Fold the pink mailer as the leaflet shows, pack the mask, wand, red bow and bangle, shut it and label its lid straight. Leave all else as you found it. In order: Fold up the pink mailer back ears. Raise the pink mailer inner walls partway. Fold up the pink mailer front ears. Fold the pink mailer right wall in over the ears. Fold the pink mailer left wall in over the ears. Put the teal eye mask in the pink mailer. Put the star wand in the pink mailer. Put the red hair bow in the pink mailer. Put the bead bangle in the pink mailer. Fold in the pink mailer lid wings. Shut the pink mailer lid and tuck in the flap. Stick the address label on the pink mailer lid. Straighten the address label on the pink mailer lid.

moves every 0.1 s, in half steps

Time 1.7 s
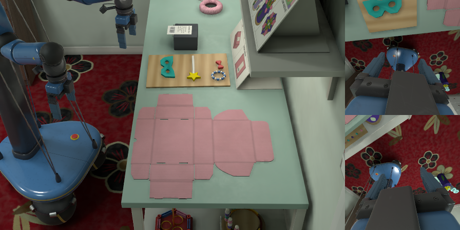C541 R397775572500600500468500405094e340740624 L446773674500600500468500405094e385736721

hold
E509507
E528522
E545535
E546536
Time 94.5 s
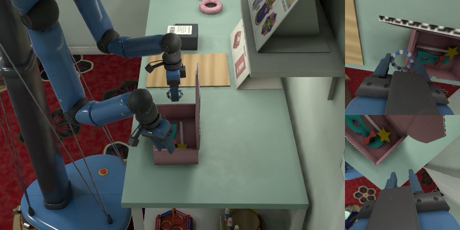C541 R487783526530595508583478448034e411767560 L494795608503600500499500400063e429760655

L493500394
L494506398
L496536418
L498564442
L500574470
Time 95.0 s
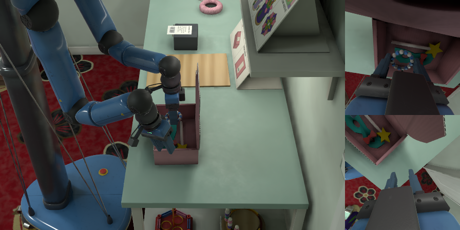C541 R486783526530595508583478448034e411767560 L492804586503600500499500400063e434753642

L500572490
L500558502
L500540504
L500522502
hold
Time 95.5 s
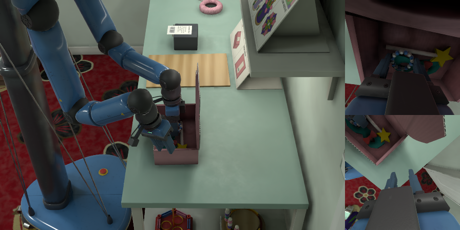C541 R487783526530595508583478448034e411767560 L492816586503600499499499400063e433753642

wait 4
L500498502
hold
hold
hold
L500500500500500500518
hold
hold
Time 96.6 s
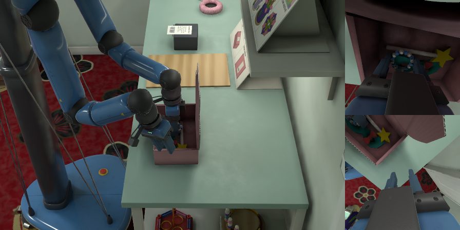C541 R487783526530595508583478448034e411767560 L492816586503600499499499400063e433754642

hold
hold
hold
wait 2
L500484500
L500458500
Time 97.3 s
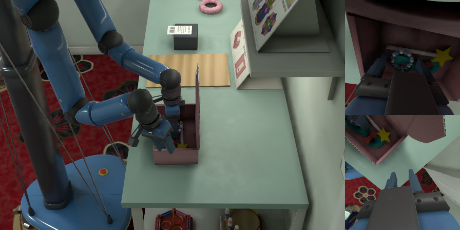C541 R487783526530595508583478448034e411767560 L492815586503600499499499400081e433754642

L500430500
L500406504
L502404526502508498500
L506420560502522494500
L510446592502532494500
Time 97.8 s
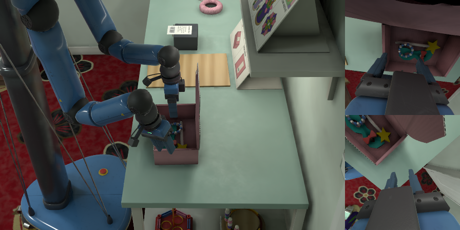C541 R487783526530595508583478448034e411767560 L493792592506600499491500400081e433755645

L515472612504538492500
L515488620504542490500
L515490622504542488500
L515490620502542488500
L515490620504542490500
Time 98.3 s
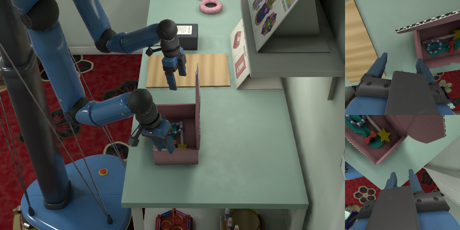C541 R487783526530595508583478448034e411767560 L498787624515599496455504411081e426763661

L515490620506542490500
L515490620506542492500
L515490618504542492500
L515490614504540490500
L513492602504536490500
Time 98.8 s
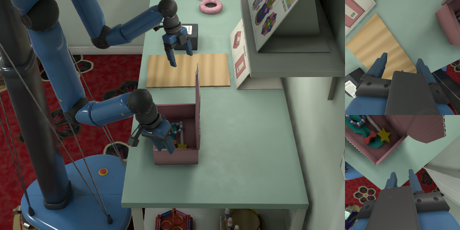C541 R487783526530595508583478448034e411767560 L502784656522597492424512435081e420766673

L508494586502530492500
L506494558502520496500
L502498526502510498500
hold
L500500500
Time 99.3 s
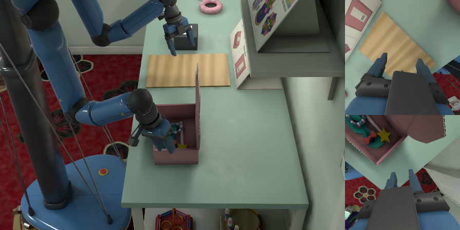C541 R487783526530595508583478448034e411767560 L503783669524596489415515449081e420766677

hold
B499499500
B495494500
B489488500
B484481501
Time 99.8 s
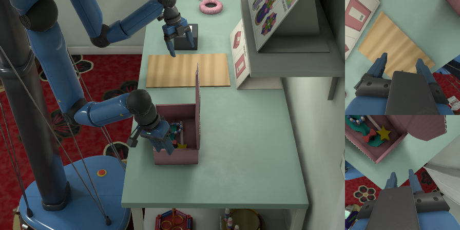C541 R485783525529595507583478448034e409767557 L502783667524596489415515449081e418766674

B479476501
B475471500
B472467500
B471465501
B470464501
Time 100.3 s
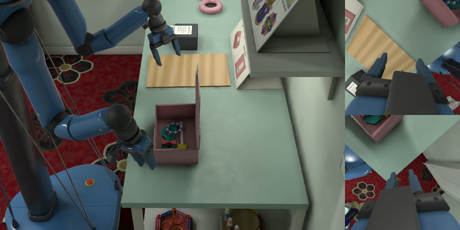C541 R472783510530595508583478448034e395767541 L488783652524596489416516449081e403766658

B469464501
B470465501
B472468500
B475471500
B479475500
